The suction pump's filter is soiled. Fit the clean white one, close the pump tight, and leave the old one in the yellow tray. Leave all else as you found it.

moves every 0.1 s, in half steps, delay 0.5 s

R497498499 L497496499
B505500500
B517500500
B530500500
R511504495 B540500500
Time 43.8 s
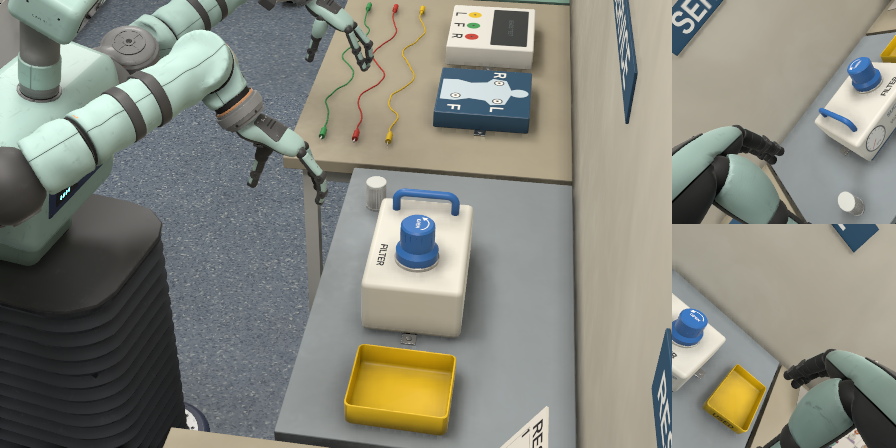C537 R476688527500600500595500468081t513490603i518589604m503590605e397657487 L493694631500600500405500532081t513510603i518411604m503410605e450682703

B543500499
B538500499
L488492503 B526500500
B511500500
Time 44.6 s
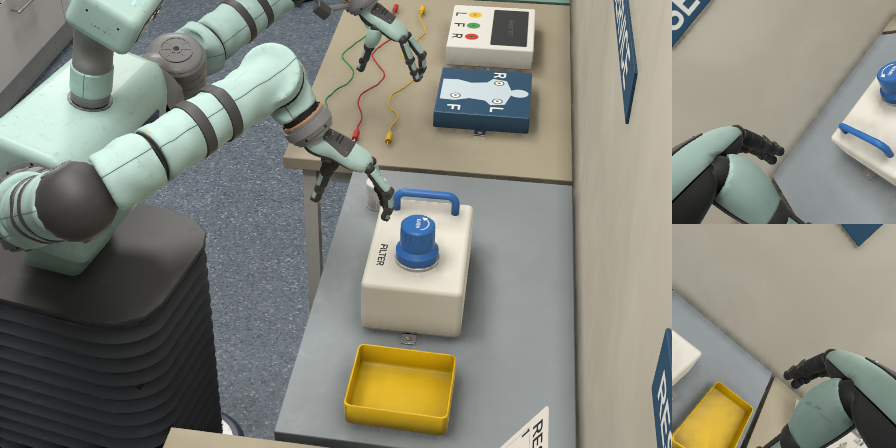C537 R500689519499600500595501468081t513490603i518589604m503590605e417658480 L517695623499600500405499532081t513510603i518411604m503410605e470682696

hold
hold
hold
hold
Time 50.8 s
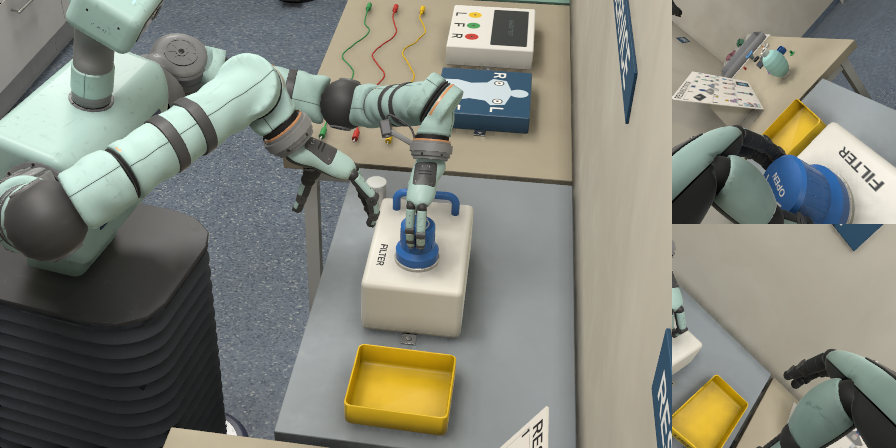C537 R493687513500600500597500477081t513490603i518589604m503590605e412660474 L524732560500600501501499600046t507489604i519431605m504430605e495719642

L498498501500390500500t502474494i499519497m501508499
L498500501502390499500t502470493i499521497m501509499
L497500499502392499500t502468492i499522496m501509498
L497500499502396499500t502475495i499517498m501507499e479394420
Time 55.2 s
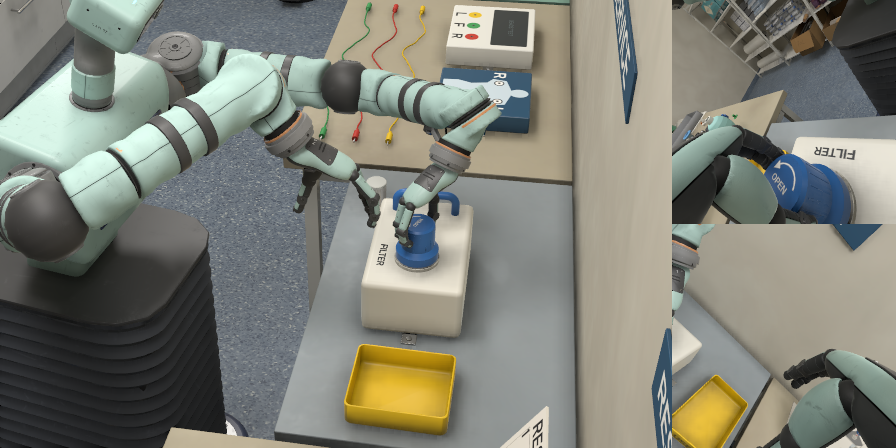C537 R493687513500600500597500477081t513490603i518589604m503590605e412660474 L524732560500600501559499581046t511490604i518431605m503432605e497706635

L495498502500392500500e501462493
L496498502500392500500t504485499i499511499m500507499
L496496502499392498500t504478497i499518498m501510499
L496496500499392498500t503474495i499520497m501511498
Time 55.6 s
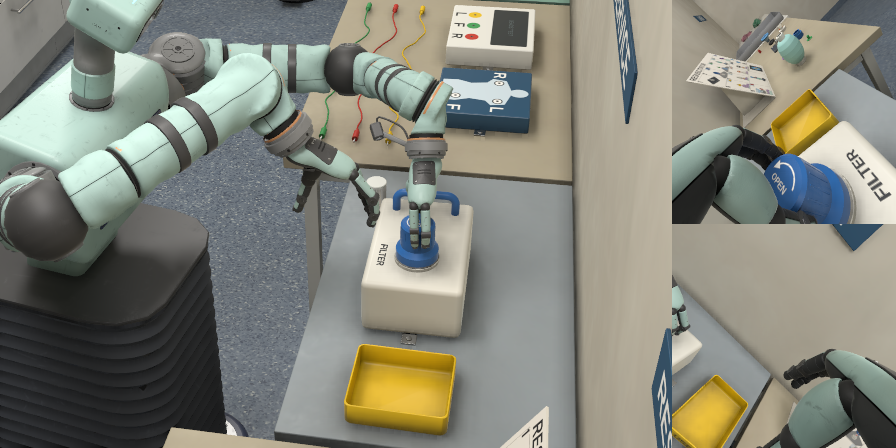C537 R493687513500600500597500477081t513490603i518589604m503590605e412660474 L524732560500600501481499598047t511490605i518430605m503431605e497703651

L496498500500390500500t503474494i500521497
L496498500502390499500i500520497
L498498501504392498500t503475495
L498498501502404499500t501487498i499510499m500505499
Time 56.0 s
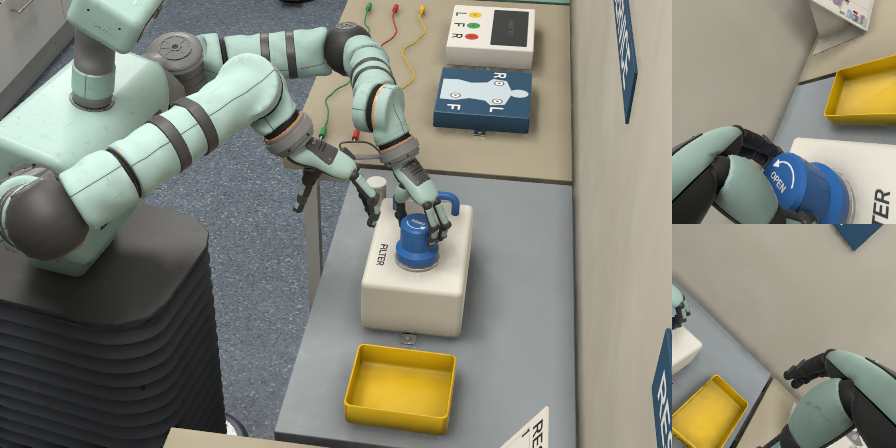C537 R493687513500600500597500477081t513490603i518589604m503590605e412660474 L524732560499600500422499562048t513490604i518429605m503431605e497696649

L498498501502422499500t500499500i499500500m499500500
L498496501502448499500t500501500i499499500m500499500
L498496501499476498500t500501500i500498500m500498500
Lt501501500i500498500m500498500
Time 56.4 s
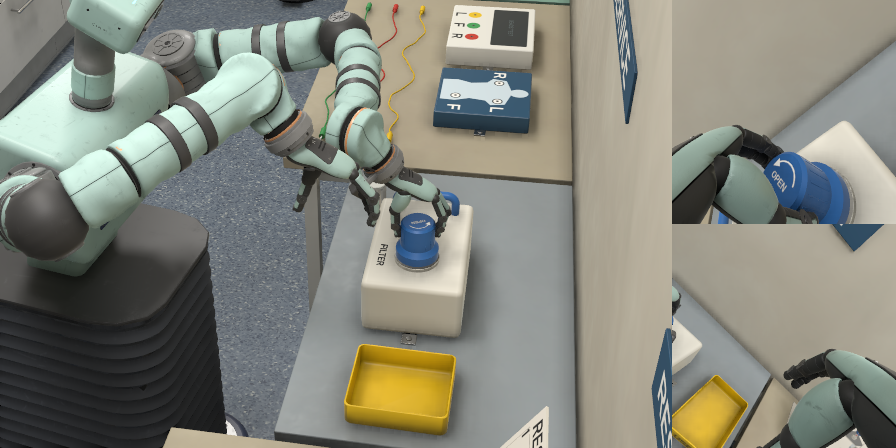C537 R493687513500600500597500477081t513490603i518589604m503590605e412660474 L524732560499600499401499484047t513489604i518430605m504431605e495683632

L497496503t501502500i500497500m500498500
Lt500507500i500494500m500494500
Li500496500m500495500
Lt500504500i500499500
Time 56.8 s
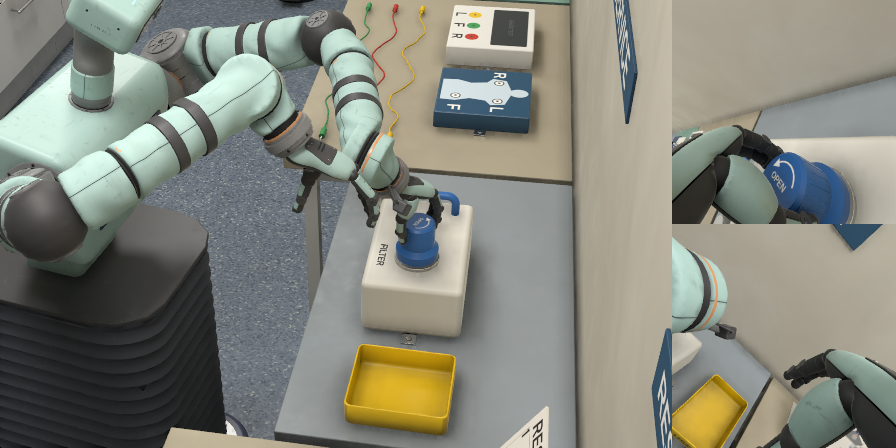C537 R493687513500600500597500477081t513490603i518589604m503590605e412660474 L524732560500600500428500431050t513492604i518428605m503429605e488675615

L499496503500510500500
L499498503500534500500
L497498503501560502500
L498498505501584502500
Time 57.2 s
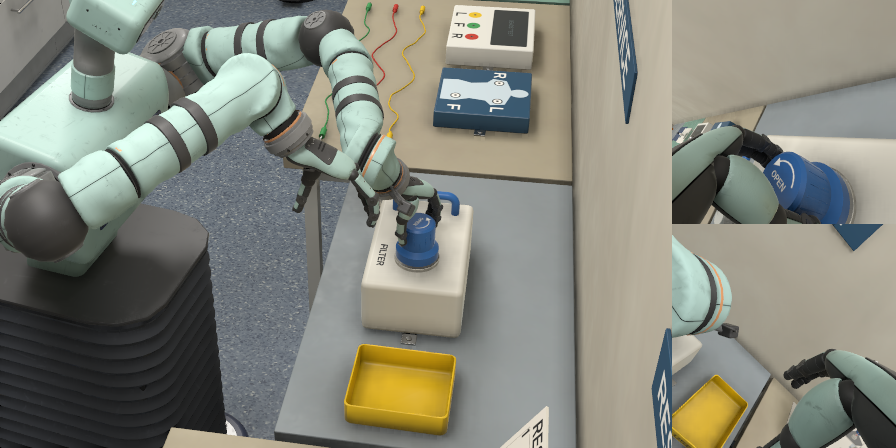C537 R493687513500600500597500477081t513490603i518589604m503590605e412660474 L524732560500600500428500430059t513495605i518423605m503425605e488675615

L500498504500600500500
L499498503498606501500
L499496503498608501500e517560587
L499496503498608501500
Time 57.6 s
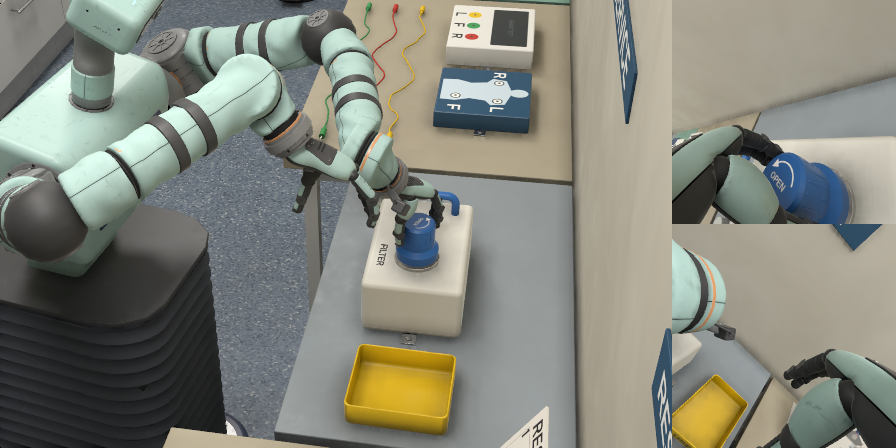C537 R493687512500600500597500477081t513490603i518589604m503590605e412660474 L524732560500600500417500445062t513498604i518423605m503423605e491677622

L497498503498606501500
L498498501498606501500
L498498501498608501500
L498498501498608501500
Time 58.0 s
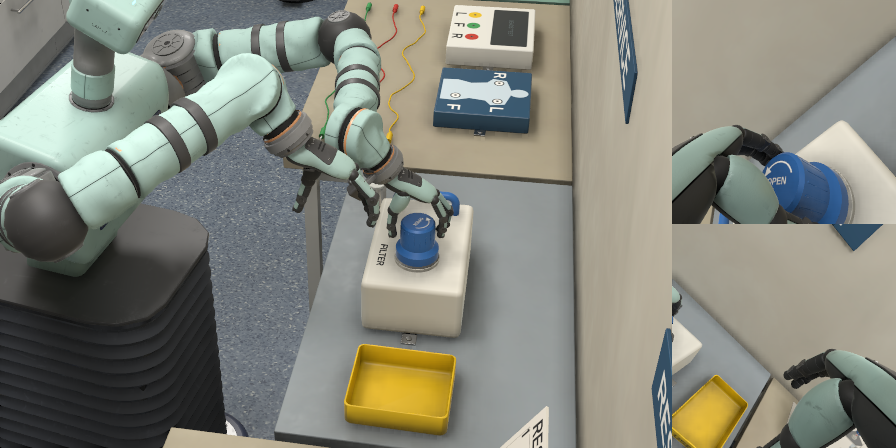C537 R493687513500600500597500477081t513490603i518589604m503590605e412660474 L524732560499600501402499518062t513498604i518423605m503423605e497689642

L500498500500606500500
L500498500500606500500
L497498499501608502500
L496498500500608500500
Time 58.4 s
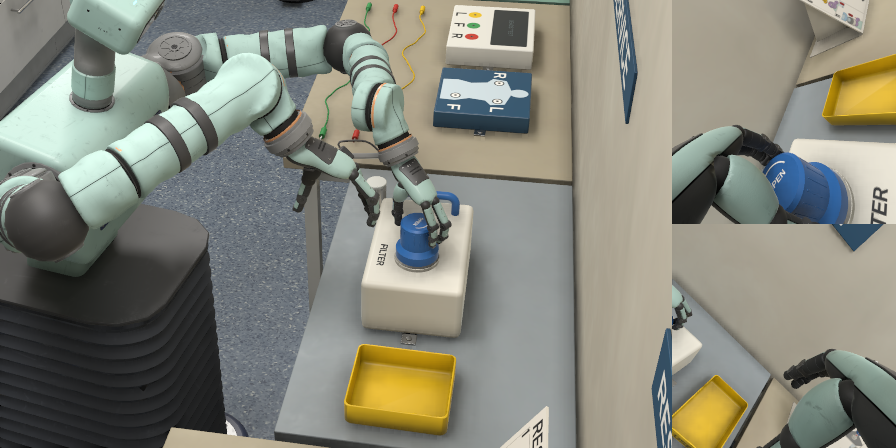C537 R493687513500600500597500477081t513490603i518589604m503590605e412660474 L524732560500600501438499578062t513498604i518423605m503423605e497698651

L496498500500600500500t500495500i500505500m500505500
L496496500500582500500m500510500
L496496502501558497500t500495500i500505500m500505500
L497496503501528497500t500495500i500505500m500505500
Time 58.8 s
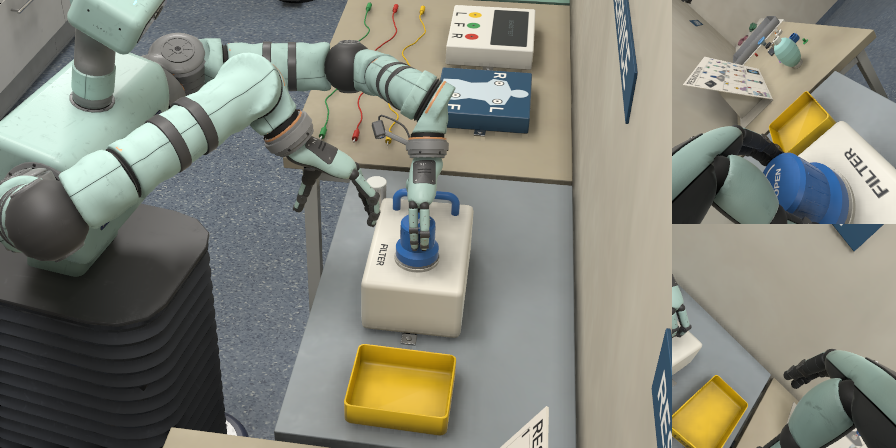C537 R493687513500600500597500477081t513490603i518589604m503590605e412660474 L524732561500600501525499597062t513498604i518424605m503423605e498705641

L497494503t499500500i500505500m500504500
L497494503t499496500i500502500m500501500
L497494503502490499500t500482498i500510499m500505499
L497496503502466499500t502468494i499519497m500509498e509524533
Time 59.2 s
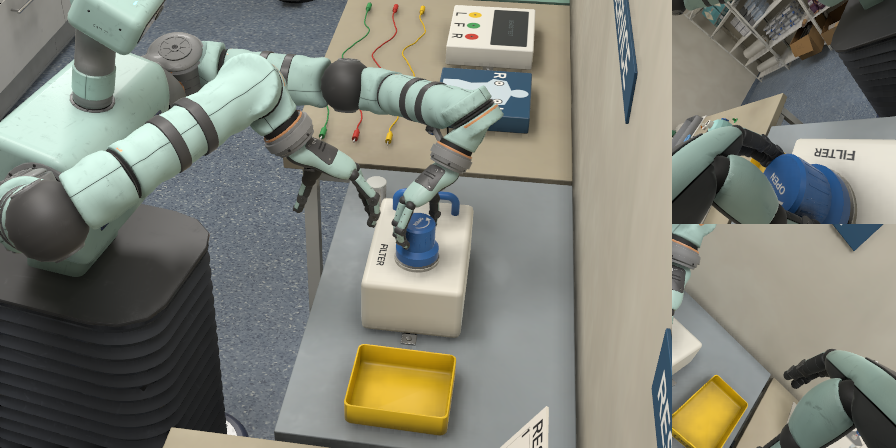C537 R493687513500600500597500477081t513490603i518589604m503590605e412660474 L524732560499600499581501559053t513494604i518428605m503430605e495701621

L497496503502440499500t503464491i499522496m500512497
L497496503499414498500t503464490i499523495m501514497
L497496503499396498500t503467491m501513497
L497496503498392501500t503470493i499520496m501512497
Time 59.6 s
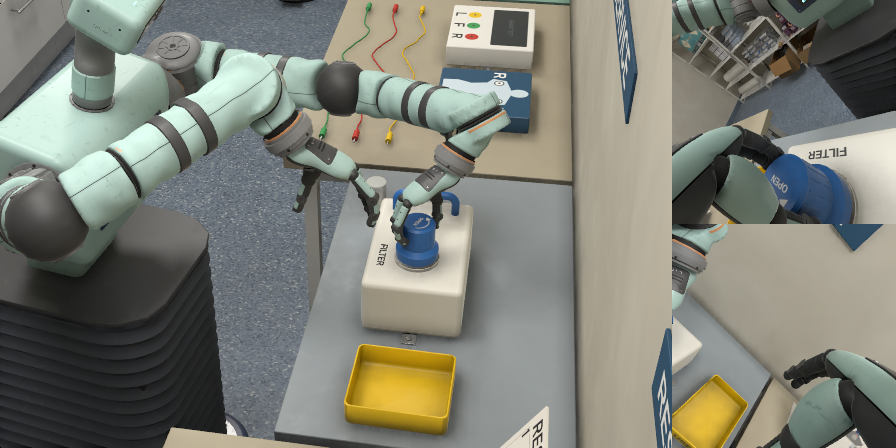C537 R493687513500600500597500477081t513490603i518589604m503590605e412660474 L524731560500600500585501553050t513493605i518430605m503431605e495700620

L496496502498392501500t503475495i499517497m500510498
L496496502500392500500t502480497i499514499m500508499e497482547
L496496502500392500500t502485498i499511499m500507499
L496498502499392498500t502488499i499509499m501506499
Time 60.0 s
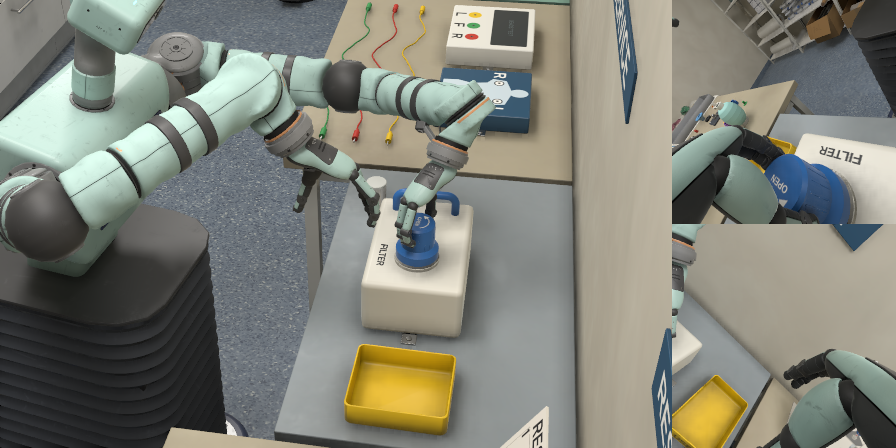C537 R493687513500600500597500477081t513490603i518589604m503590605e412660474 L524731560500600501555499584047t513491605i518431605m503432605e497706634

L496498502499392498500t502489499i500508499
L496498502500392500500t502486499i500511499m501508499
L496498502500390500500t503480497i499515498m500510498
L496498502502390499500t504474495i499519497m500512498
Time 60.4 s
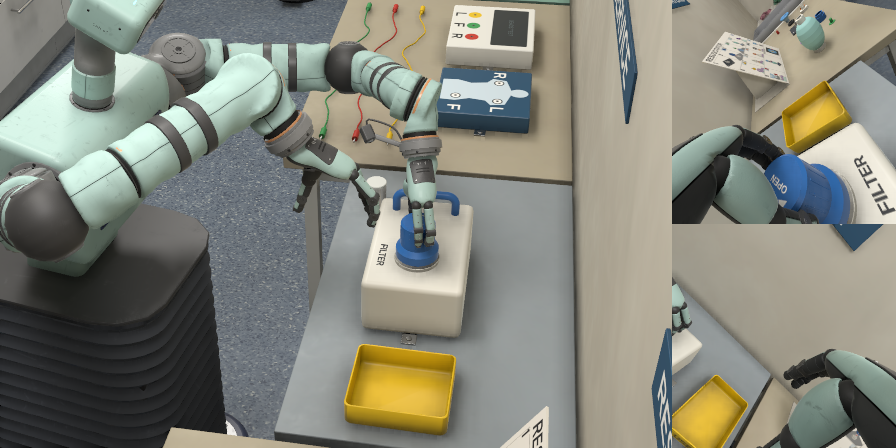C537 R493687513500600500597500477081t513490603i518589604m503590605e412660474 L524731560500600501475499597047t512491605i518431605m503431605e497705650

L496498502502390499500t504474495e481432405
L496498502502392499500t503474495
L496498502502400499500t501484498i499512499m500507499
L496498502503416501500t500497500i500502500m500501500
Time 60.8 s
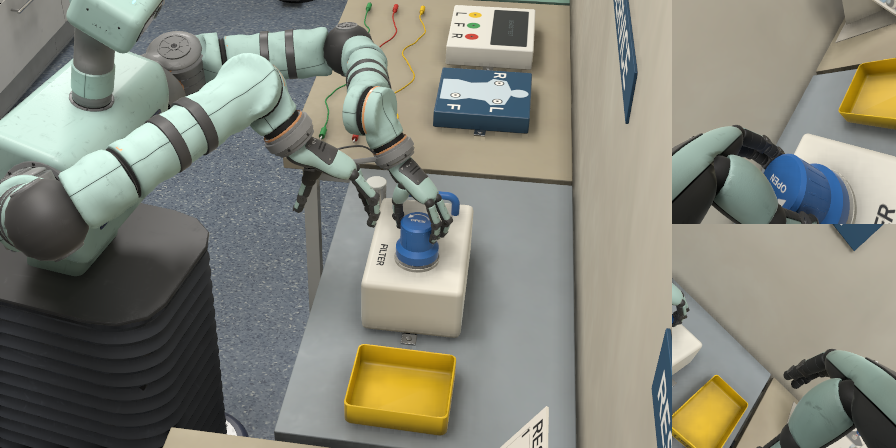C537 R493687513500600500597500477081t513490603i518589604m503590605e412660474 L524731560500600500412500547048t512491604i518430605m503431605e497695646

L496498502502440499500t499501500i500499500m500499500e466470434
L497498503502472499500t499502500i500499500m500498500
L497496503t500502500i500499500m500498500
Lt500503500i500498500m500498500
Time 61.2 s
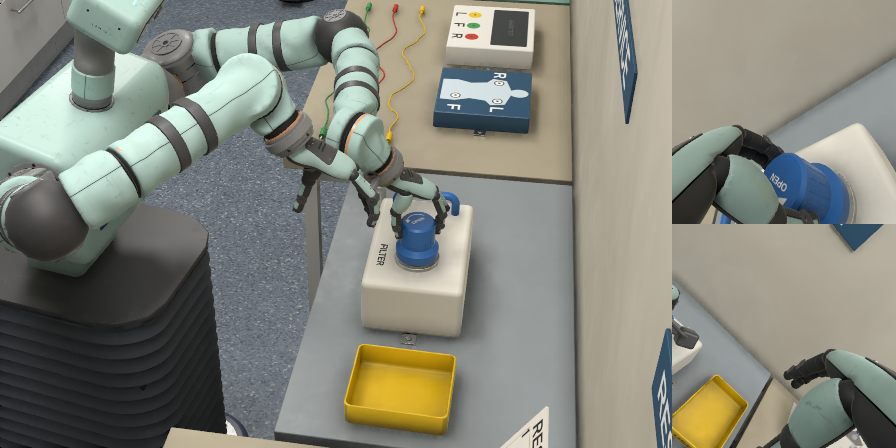C537 R493687513500600500597500477081t513490603i518589604m503590605e412660474 L524731560500600499406500467047t514490605i518430605m503431605e494680627

Lt500507500i499494500m500494500
Lt500506500i499494500m500496500
Lt500504500i500497500
Lm501499500
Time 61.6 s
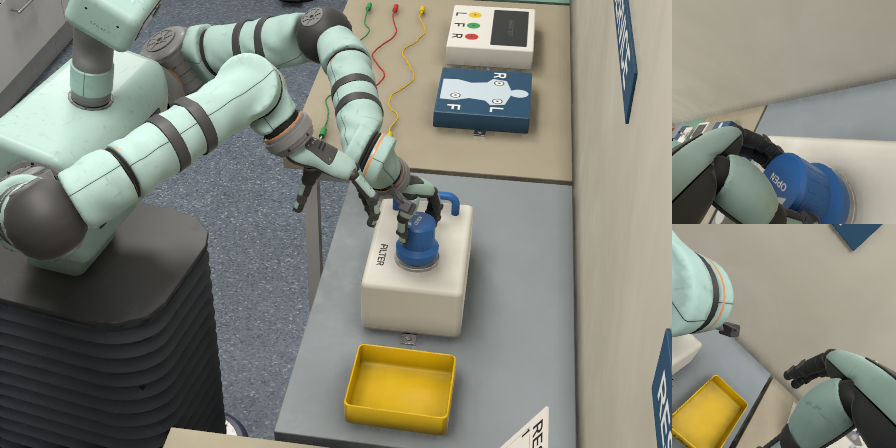C537 R493687513500600500597500477081t513490603i518589604m503590605e412659474 L524731560500600500430500429052t513492605i518428605m503428605e487673614

L499498503500520500500t499500500i500501500
L499498503500546500500
L498498505498574501500
L498496505498596501500
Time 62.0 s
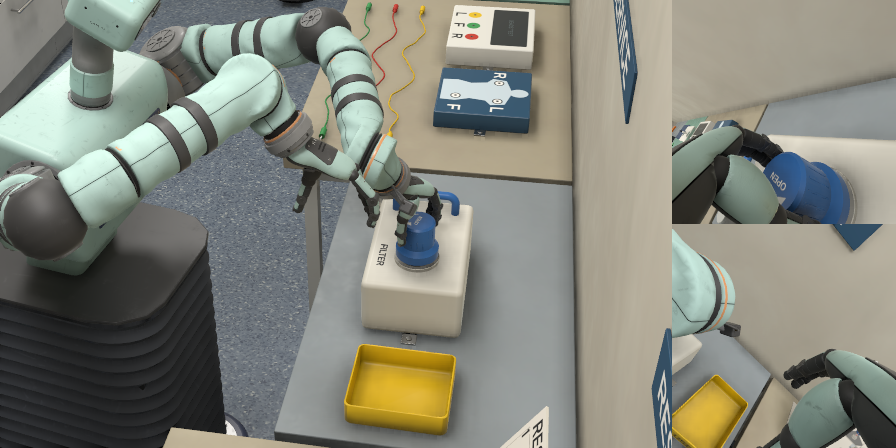C537 R493687513500600500597500477081t513490603i518589604m503590605e412659474 L524731560500600500429500429062t513497605i518423605m503424605e487673614

L499496503500606500500
L499496503500608500500
L499498503498608501500
L499498503498608501500
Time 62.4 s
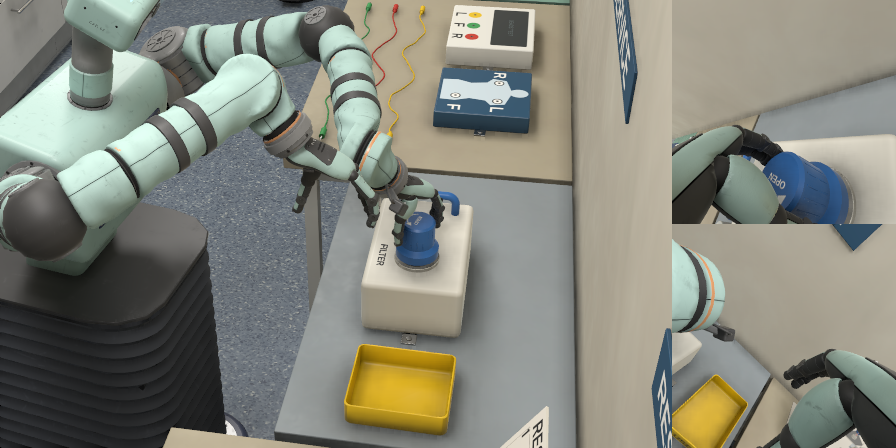C537 R493687512500600500597500477081t513490603i518589604m503590605e412659474 L524731560500600501414500449063t513498605i518423605m504423605e491676623

L499498503498608501500
L499498503498608501500
L501498502498608501500
L500498500499608503500
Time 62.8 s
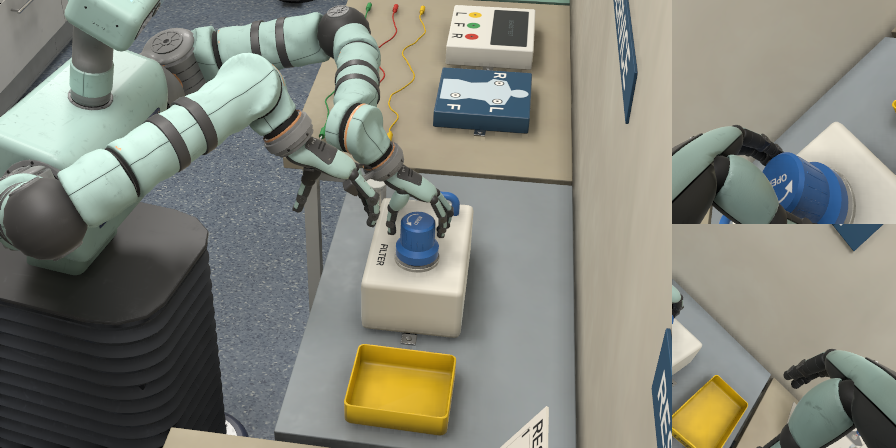C537 R493687513500600500597500477081t513490603i518589604m503590605e412659474 L524731560500600501404500527063t513498605i518423605m504423605e496688644

L499498498501608502500
L497496499500608500500
L496498502498608501500
L496498502498608501500t500499500i500502500m500502500
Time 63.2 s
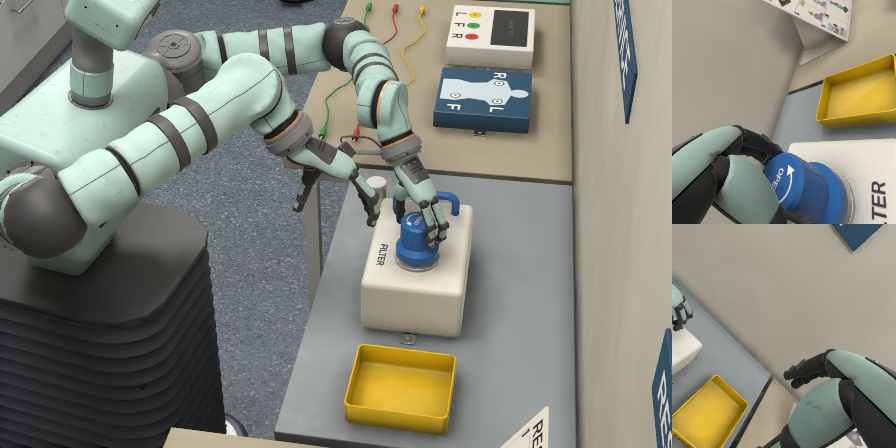C537 R493687513500600500597500477081t513490603i518589604m503590605e412659474 L524731560500600501446499584063t512498605i518423605m504423605e497697652

L497496499499592498500t500494500i500507500m500507500
L496494500501570497500t500492500m500507500e480482397
L495496502502542499500t500493500m500502500
L496496502t500501500i500501500m500501500
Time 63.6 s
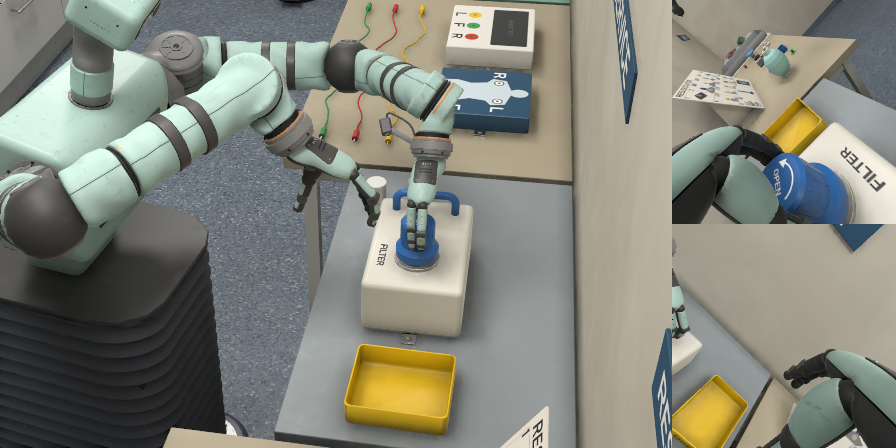C537 R493687513500600500597500477081t513490603i518589604m503590605e412659474 L524731560500600501526499597063t512498605i518423605m504423605e497704643

L497492503503502497500t500500499i500502500m500502500
Lt500486499i500510499m500506499
L497496503502478499500t502472495i500518497m500510498
L497496503500450500500t503465491i500523495m500512497
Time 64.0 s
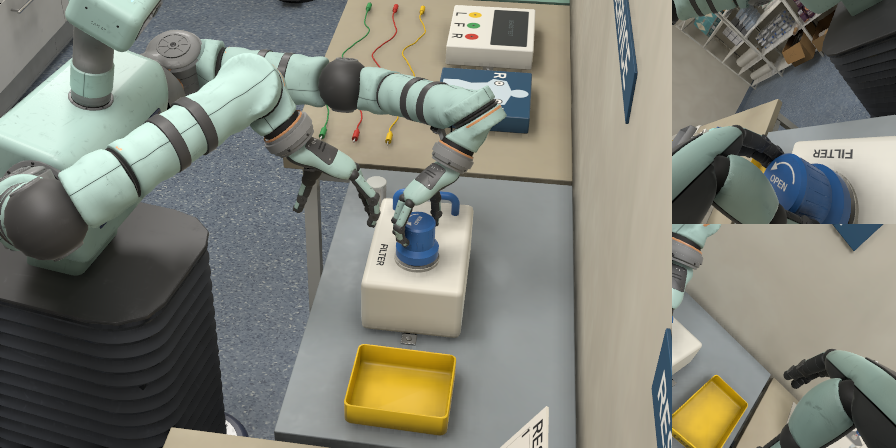C537 R493687513500600500597500477081t513490603i518589604m503590605e412660474 L524731560499600499584501555052t513493605i518429605m504429605e494701619

L497496503500424500500t503466492i499522496m500510498
L497496503500404500500i499522496m500512498
L497496503499394498500t504470493i498520496m500511498
L497498503499390498500t504475495i499517497m500509498
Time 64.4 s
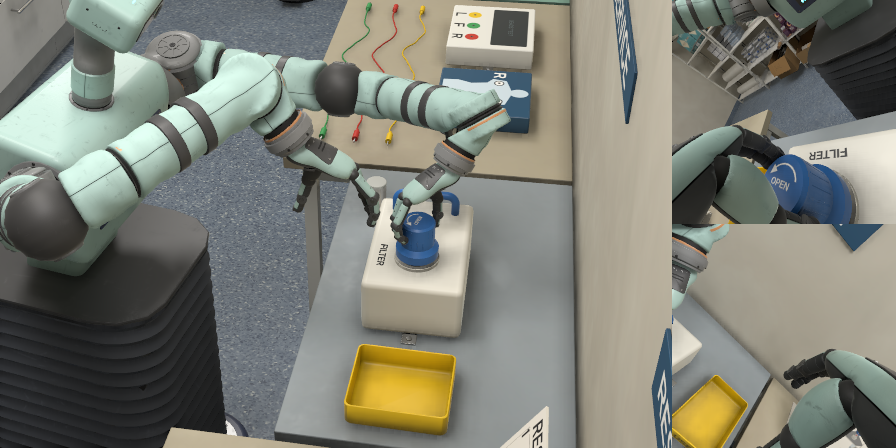C537 R493687513500600500597500477081t513490603i518589604m503590605e412660474 L524731560500600500584500554048t512492604i518431605m504431605e495701621

L497498503498390501500t504480497i499514498m500507499
L497498503498390501500t504485498i499511499m500506499
L496498502500392500500t504488499i499510499m500505499
L496498502500392500500t504489499i499510499
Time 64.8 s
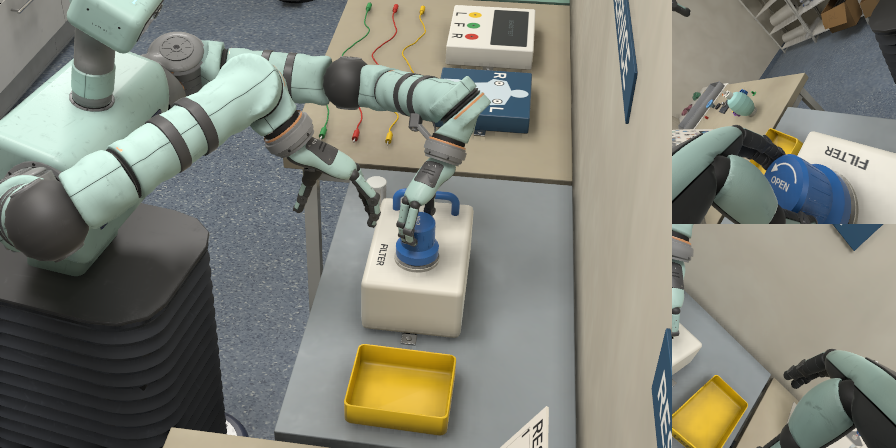C537 R493687513500600500597500477081t513490603i518589604m503590605e412660474 L524731560500600501537499593046t511490604i519432605m504432605e497706642

L496498502499390498500t503487499i500512499m501507499
L496498502499390498500t503481497i500516498m501509499
L496498502502390499500t503476496i499519497m501510498
L496500500502390499500m500510498
